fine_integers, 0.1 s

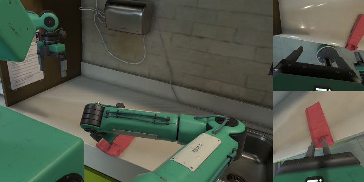R 517 23 85, 63 13 -77, -13 -96 -26, 25. L 572 343 263, 0 0 -100, 0 -100 0, 110. Camera -79 -339 606, 83 36 -42, 43 -90 8
51682,2258,8470,-27555,3146,-9522,2512,57188,34286,26312,31397,-4,-9,11000

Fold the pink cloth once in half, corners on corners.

54697,2675,10067,-27515,6743,-7808,2512,57179,34279,26170,31412,-3,-20,11000
